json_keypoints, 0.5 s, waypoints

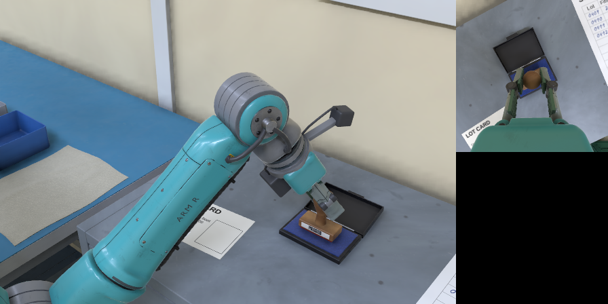R 963 -301 970, 52 -24 -82, -42 -91 0, 29. Camera 392 -575 1455, 65 53 -54, 63 -77 0
{"arm": {"points": [900.4, -271.6, 1068.4, 973.2, -278.4, 970.1, 952.3, -323.1, 970.1]}}

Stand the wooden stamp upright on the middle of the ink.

{"arm": {"points": [899.4, -271.8, 1064.4, 971.1, -281.2, 966.2, 952.5, -320.9, 966.2]}}
